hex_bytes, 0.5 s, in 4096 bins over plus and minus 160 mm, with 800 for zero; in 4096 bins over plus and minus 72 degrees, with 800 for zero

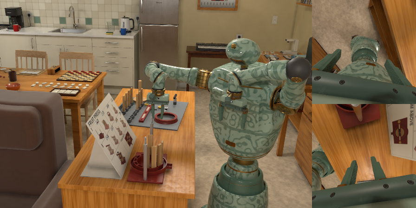R 19 655 1583, -1 100 -1, -99 -1 14, 34. L 365 605 1411, 0 100 0, -70 0 71, 110. Base. Camera 832, 1 35 94, 100 -2 0

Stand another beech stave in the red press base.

298BDA8667FF7FB82AB01800800800800800800000800800800
